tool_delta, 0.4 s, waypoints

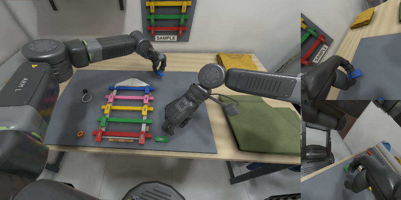R 85 453 230, 0 100 -1, -89 0 -45, 32, tips 15 23 125, 24 70 125, 6 70 126, -10 41 66, -21 39 59. L 32 461 568, -1 100 0, -71 0 -71, 16, tips 15 -32 125, 24 -62 126, 6 -63 126, -10 -41 57, -21 -41 52. Base. Head 18 47. Camera 530, -2 78 63, 100 3 0

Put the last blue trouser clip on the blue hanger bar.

R492545502500500415501t500500500i500500500m500500500r500500500l500500500 L442620499500501552485t503480493i498511497m500508497r500498499l500500500 B500500500 E500500
